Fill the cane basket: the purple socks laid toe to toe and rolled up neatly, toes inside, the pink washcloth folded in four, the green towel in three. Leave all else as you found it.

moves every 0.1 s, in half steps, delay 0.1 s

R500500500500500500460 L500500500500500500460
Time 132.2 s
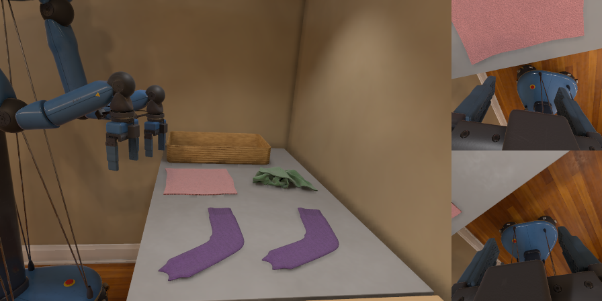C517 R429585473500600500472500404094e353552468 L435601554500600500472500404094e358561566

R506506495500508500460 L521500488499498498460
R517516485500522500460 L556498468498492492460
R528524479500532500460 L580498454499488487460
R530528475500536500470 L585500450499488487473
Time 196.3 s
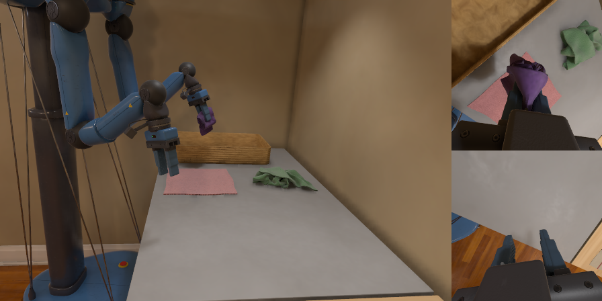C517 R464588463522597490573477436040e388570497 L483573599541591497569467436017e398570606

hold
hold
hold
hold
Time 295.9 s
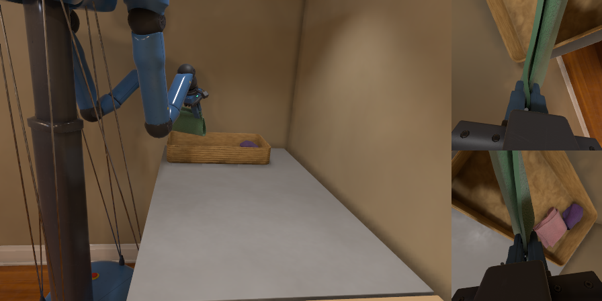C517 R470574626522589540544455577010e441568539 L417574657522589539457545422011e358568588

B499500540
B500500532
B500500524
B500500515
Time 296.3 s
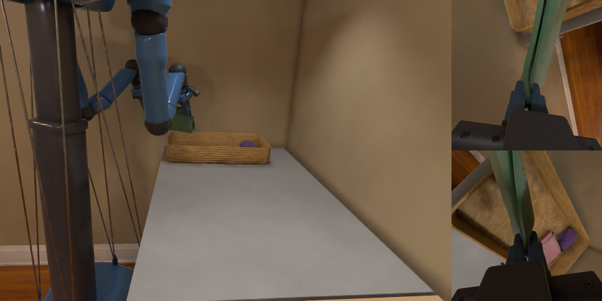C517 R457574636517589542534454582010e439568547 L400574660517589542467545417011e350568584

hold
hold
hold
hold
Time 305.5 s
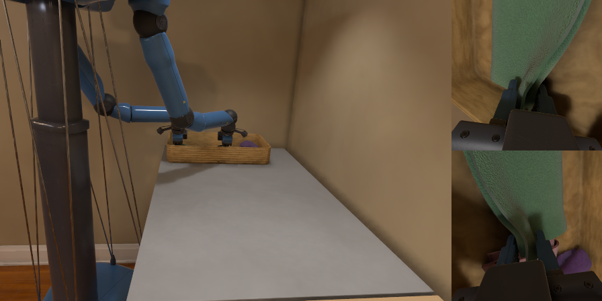C517 R507622649495587550491450586030e460562558 L445622643495587550509550414030e376559583

R505448458491500500500 L504448456491500500500
R504438465490500498500 L504440465491500500500
R502428479491500495500 L504428480489500496500
R503418492490500493500 L503418492487500491500
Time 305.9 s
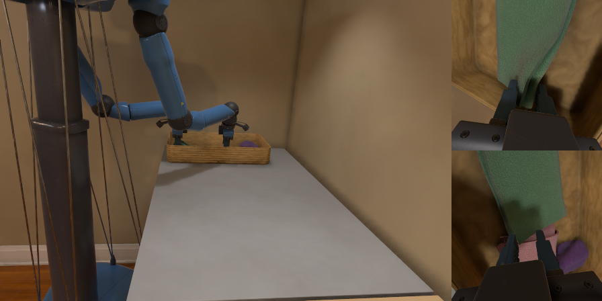C517 R508612642495589545491455589030e459564554 L446612635495589545509545411030e374561581

R502410499491500491500 L502412499485502487500
R503408501491502489540 L504410498487502486540
R503412492491502491540 L506412489490500487540
R504416476495500494540 L506418475491500489540
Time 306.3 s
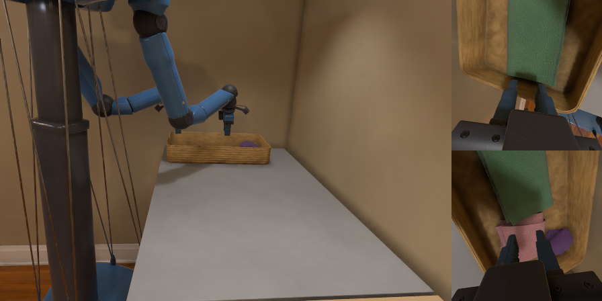C517 R508593640502592539488461592030e460563557 L447593634504593536512535407030e374560582

R506434451497500497540 L506436451493500494540
R509454430497500499540 L509456430497500499540
R506476447500500500531 L508476446500500500535
R503492477500500500500 L503492477
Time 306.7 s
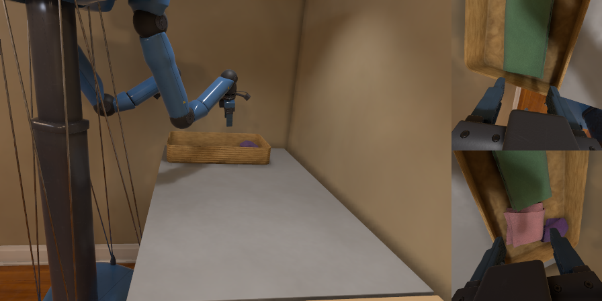C517 R509579631505593536487465593077e461563556 L448579624509595531513530406070e376559581

hold
L498502505
hold
hold
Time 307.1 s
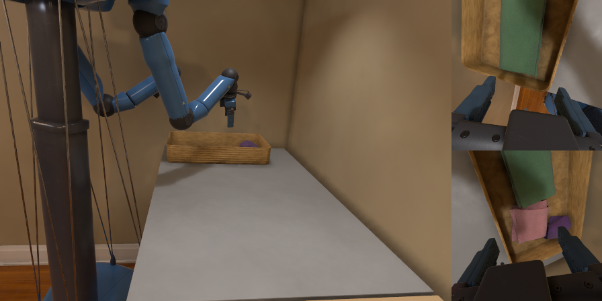C517 R510578628505593536488465593094e460563555 L449578621509594531513530406094e377560580

hold
hold
hold
hold
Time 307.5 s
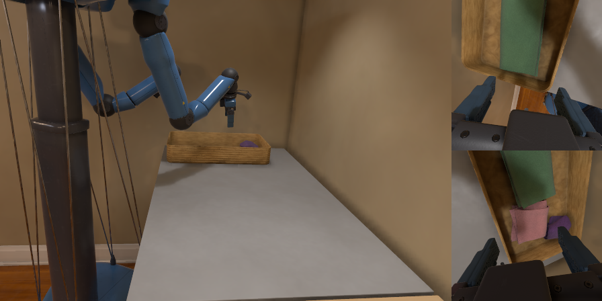C517 R510578628505593536487465593094e460563555 L449578621509594531513530406094e377560580

L500498500
hold
hold
hold
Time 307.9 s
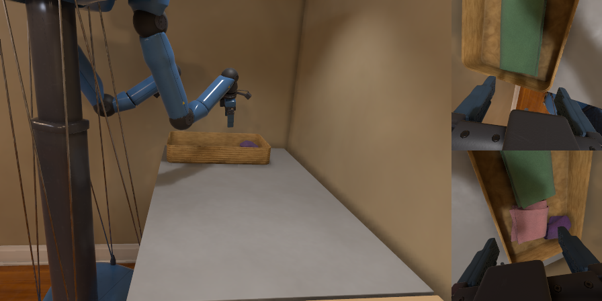C517 R510578628505593536487465593094e460563555 L449578621509595531513530406094e377559580

hold
L500500500
hold
hold
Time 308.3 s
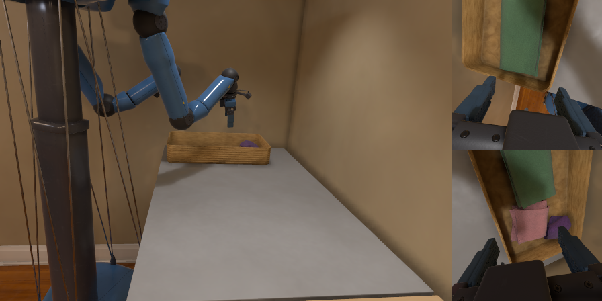C517 R510578628505593536487465593094e460563555 L449577621509594531513530406094e377559580

hold
hold
hold
hold
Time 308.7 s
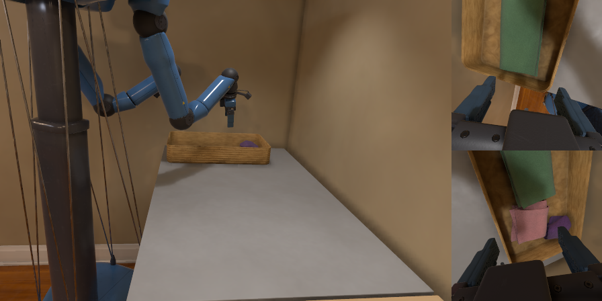C517 R510578628505593536487465593094e460563555 L449578621509594531513530406094e377559580

hold
hold
hold
hold
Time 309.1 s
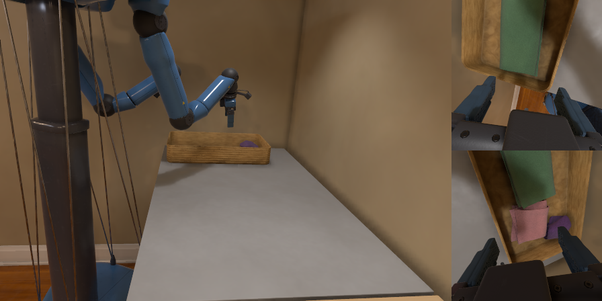C517 R510578628505593536487465593094e460563555 L449578621509594531513530406094e377559580

done
